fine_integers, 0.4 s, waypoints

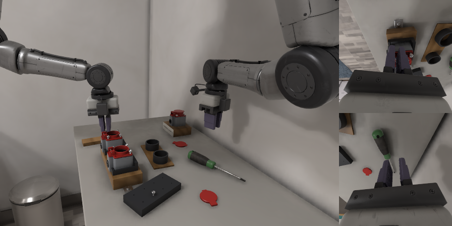R 320 -200 134, 0 0 -100, 90 -43 0, 19. L 210 139 105, 4 -4 -100, 49 -87 5, 7. Base. Camera -353 -271 372, 91 30 -30, 33 -94 4
32024,-20049,13375,26519,16782,16,1855,20952,13913,10526,29930,7933,377,739,0,0,0

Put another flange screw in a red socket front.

32022,-20050,13377,26518,16782,15,1855,20959,13919,10535,29928,7937,377,1940,-8,-21,1
